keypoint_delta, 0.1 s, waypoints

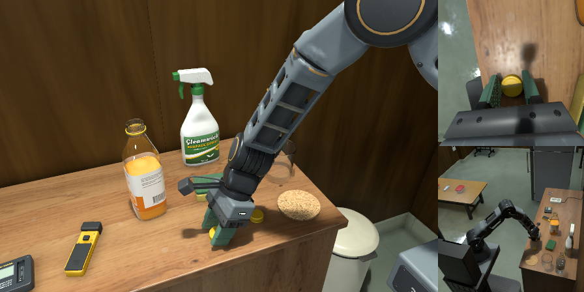R -15 529 472, -37 91 -18, -41 2 91, 40. Camera 550, -1 55 83, 100 2 0

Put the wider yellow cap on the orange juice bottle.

R497472501487502536518501465
